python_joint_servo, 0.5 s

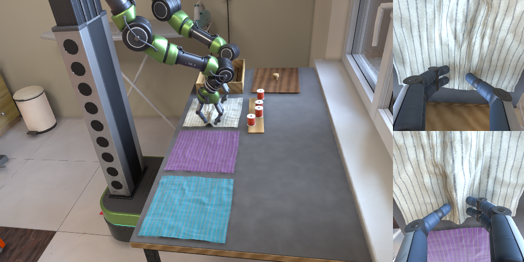R joints -18 13 51 11 -103 16, 405 -94 18, 0 0 -100, 100 1 0, 28, tips 0 -23 146, 12 22 147, -12 21 147. L joints -18 13 51 12 -102 17, 406 91 17, 1 0 -100, -100 0 -1, 29, tips 0 22 145, 12 -25 146, -12 -25 146. Torso joints 757. Base. Camera 650 -1215 729, -22 80 -55, 97 20 -11
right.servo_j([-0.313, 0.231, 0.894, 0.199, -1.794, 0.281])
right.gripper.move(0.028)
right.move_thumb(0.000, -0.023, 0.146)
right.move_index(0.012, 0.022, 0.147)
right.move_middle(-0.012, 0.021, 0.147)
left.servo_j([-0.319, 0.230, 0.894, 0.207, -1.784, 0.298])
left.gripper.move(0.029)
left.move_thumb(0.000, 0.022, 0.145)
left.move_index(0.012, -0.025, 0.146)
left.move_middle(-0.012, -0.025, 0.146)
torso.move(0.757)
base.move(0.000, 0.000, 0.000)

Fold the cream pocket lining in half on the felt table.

right.servo_j([-0.312, 0.233, 0.883, 0.200, -1.786, 0.279])
right.gripper.move(0.019)
right.move_index(0.012, 0.013, 0.147)
right.move_middle(-0.012, 0.012, 0.147)
left.servo_j([-0.319, 0.234, 0.880, 0.207, -1.782, 0.296])
left.gripper.move(0.024)
left.move_thumb(0.000, 0.015, 0.145)
left.move_index(0.012, -0.026, 0.146)
left.move_middle(-0.012, -0.026, 0.146)
